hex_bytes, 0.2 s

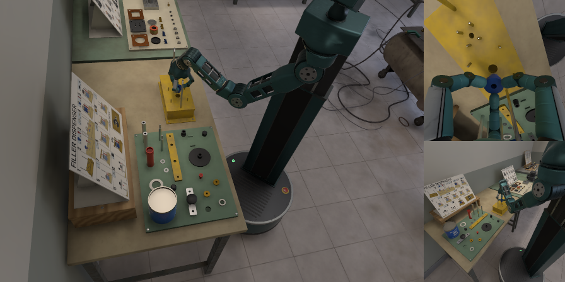R -19 1081 1111, 0 100 0, 69 0 -73, 29, tips 0 -24 136, 19 11 136, -19 11 136. Base. Camera 1974, 11 80 59, 99 -13 0

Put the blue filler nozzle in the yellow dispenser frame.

8257D78D57E580181CE76800800800800800800800800800800800800
